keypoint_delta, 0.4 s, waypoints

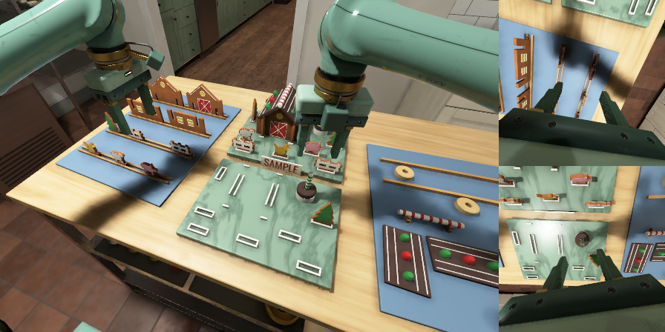R 131 294 329, 0 100 1, 100 0 -9, 55. L -250 295 434, 0 100 -1, -37 -1 -93, 70. Base. Head 20 46. Camera 459, 0 72 70, 100 0 0

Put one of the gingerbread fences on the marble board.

R500483500 L399556580495500501498500500 B500500500
